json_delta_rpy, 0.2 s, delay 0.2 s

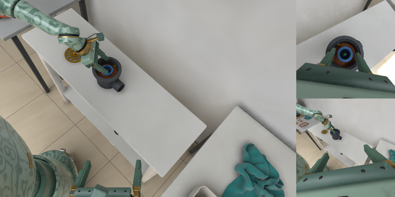R 407 -168 402, 43 73 -54, 90 -38 21, 110. L 518 302 124, 54 -20 -82, -35 -94 0, 62. Camera 396 -251 930, 26 37 -89, 92 -38 12

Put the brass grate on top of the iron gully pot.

{"left": {"position": {"x": -23.8, "y": 35.5, "z": -0.1}, "rotation": {"roll": 0.2, "pitch": 0.2, "yaw": 3.6}, "grip": 0.33}}
